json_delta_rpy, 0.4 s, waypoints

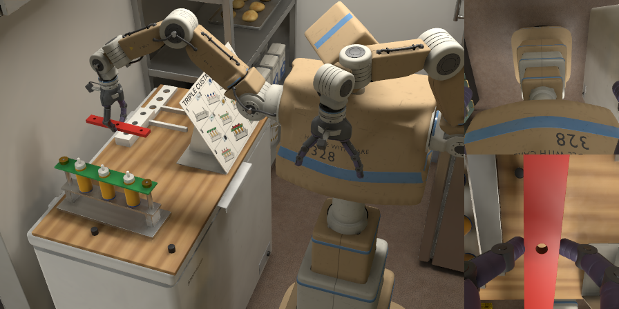R 64 -741 248, 0 0 -100, -100 6 0, 26, tips 0 -21 146, 0 21 146. L 285 -10 434, 0 0 -100, 0 -100 0, 126, tips 0 75 146, 0 -74 147. Base. Camera 1405 226 1390, -72 -31 -63, -36 93 -5

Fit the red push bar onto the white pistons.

{"right": {"position": {"x": -0.7, "y": 0.1, "z": 0.4}, "grip": 0.09, "thumb": {"thumb_x": 0.0, "thumb_y": 17.2, "thumb_z": -6.2}, "index": {"index_x": 0.0, "index_y": -25.2, "index_z": -10.1}}, "left": {"position": {"x": -0.8, "y": 0.1, "z": 0.3}}, "base": {"forward": 73.5, "left": 19.6, "turn_left": 0.0}}
